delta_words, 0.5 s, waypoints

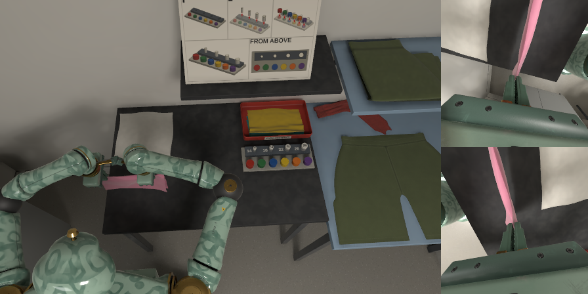R -248 1031 419, 0 99 14, -5 -14 99, 3. L -423 1030 411, -1 99 14, 5 14 -99, 2. Base. Camera 1197, 0 89 46, 100 0 0

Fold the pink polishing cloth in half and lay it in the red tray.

R up 11 away 4 tipaway 2 open 3 L up 9 away 4 tipaway 1 open 2
